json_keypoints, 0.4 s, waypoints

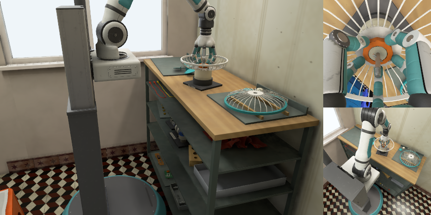R 547 83 1025, -1 0 -100, 15 -99 0, 53, tips 0 -34 146, 34 -13 147, 23 27 147, -17 29 147, -31 -8 146. Base. Camera -49 -1188 1359, 25 88 -40, 96 -27 0
{"arm": {"points": [547.8, 83.3, 1145.1, 541.3, 119.2, 1025.0, 552.4, 47.1, 1025.1], "thumb": [0.0, -33.9, 145.7], "index": [34.0, -12.8, 147.0], "middle": [23.3, 26.7, 146.7], "ring": [-17.4, 29.3, 146.7], "little": [-31.2, -8.2, 146.5]}, "base": [0.0, 0.0, 0.000]}

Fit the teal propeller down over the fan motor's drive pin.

{"arm": {"points": [547.7, 93.3, 1214.8, 526.4, 128.3, 1094.9, 568.3, 58.3, 1094.8], "thumb": [0.0, -38.3, 146.5], "index": [37.1, -12.4, 146.7], "middle": [23.3, 31.6, 146.2], "ring": [-21.4, 32.1, 146.2], "little": [-36.4, -11.0, 146.1]}, "base": [0.0, 0.2, 0.000]}
